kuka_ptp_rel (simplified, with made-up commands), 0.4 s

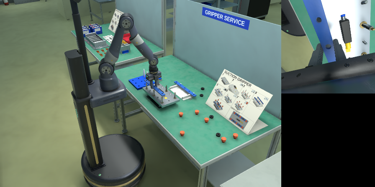R joints 27 33 112 0 35 63, 365 -152 146, 0 0 -100, 100 1 0, 28. Torso joints 582. Base. Camera -440 -1590 1140, 36 76 -54, 89 -46 -5

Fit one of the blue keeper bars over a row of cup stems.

PTP_REL {A1 0.15, A2 1.00, A3 0.35, A4 -0.01, A5 -1.35, A6 -0.14}
GRIP(0.0)
